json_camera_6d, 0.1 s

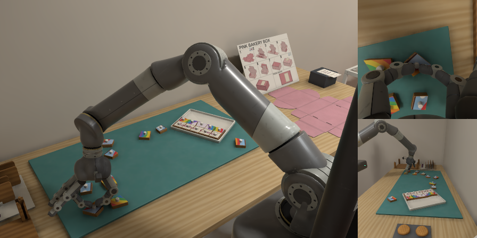R -277 281 1046, -5 97 24, -93 4 -36, 7, tips 0 -17 158, 30 124 157, 0 13 160, -30 124 157. Base. Camera 806, 0 -86 -51
{"arm": {"position": [-0.277, 0.281, 1.046], "rotation": [0.360, 0.245, -0.900, -0.932, 0.042, -0.361], "gripper": 0.007, "thumb": [0.000, -0.017, 0.158], "index": [0.030, 0.124, 0.157], "middle": [0.000, 0.013, 0.160], "ring": [-0.030, 0.124, 0.157]}, "base": [0.000, 0.000, 0.000]}

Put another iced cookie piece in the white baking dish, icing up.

{"arm": {"position": [-0.277, 0.281, 1.045], "rotation": [0.360, 0.245, -0.900, -0.932, 0.042, -0.361], "gripper": 0.000, "thumb": [0.000, -0.016, 0.157], "index": [0.030, 0.124, 0.158], "middle": [0.000, 0.010, 0.159], "ring": [-0.030, 0.123, 0.158]}, "base": [0.000, 0.000, 0.000]}
